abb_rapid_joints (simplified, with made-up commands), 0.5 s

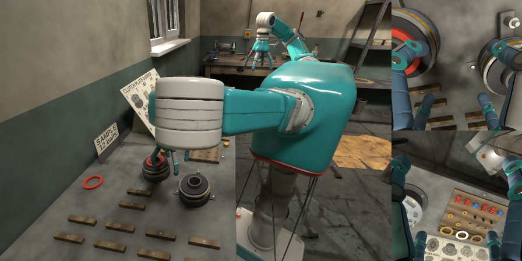R joints 91 87 -45 130 128 -106 -18, 279 -292 1152, 1 0 -100, 0 100 0, 126, tips 0 -72 123, 71 0 123, 0 71 123, -71 0 123. L joints 96 101 -104 132 -84 70 -77, 319 393 942, -1 0 -100, -55 -83 1, 92, tips 0 52 123, 50 0 124, 0 -53 123, -50 0 124. Torso joints 429. Camera -27 762 1366, 48 -72 -51, -83 -56 1
T_ROB_R: MoveAbsJ [91.0,87.3,-45.0,130.1,127.8,-106.3,-17.6], v10, fine, tool0;
T_ROB_R: g_MoveTo 126.1;
T_ROB_R: Set_thumb [0.0,-71.5,123.3];
T_ROB_R: Set_index [71.3,0.0,123.4];
T_ROB_R: Set_middle [0.0,71.3,123.4];
T_ROB_R: Set_ring [-71.3,0.0,123.4];
T_ROB_L: MoveAbsJ [95.6,100.7,-104.2,131.8,-84.0,69.5,-77.4], v10, fine, tool0;
T_ROB_L: g_MoveTo 91.5;
T_ROB_L: Set_thumb [0.0,52.2,123.2];
T_ROB_L: Set_index [49.7,0.0,123.7];
T_ROB_L: Set_middle [0.0,-52.7,123.2];
T_ROB_L: Set_ring [-49.9,0.0,123.5];
Set_torso [428.9];

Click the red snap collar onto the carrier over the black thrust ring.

T_ROB_R: MoveAbsJ [90.9,87.4,-45.0,130.2,127.8,-106.2,-17.6], v10, fine, tool0;
T_ROB_R: Set_index [71.4,0.0,123.3];
T_ROB_R: Set_middle [0.0,71.4,123.3];
T_ROB_R: Set_ring [-71.4,0.0,123.3];
T_ROB_L: MoveAbsJ [92.1,91.3,-102.9,102.9,-76.5,70.4,-100.5], v300, fine, tool0;
T_ROB_L: g_MoveTo 81.2;
T_ROB_L: Set_thumb [0.0,48.5,123.2];
T_ROB_L: Set_index [46.3,0.0,123.7];
T_ROB_L: Set_middle [0.0,-46.2,123.2];
T_ROB_L: Set_ring [-45.9,0.0,123.5];
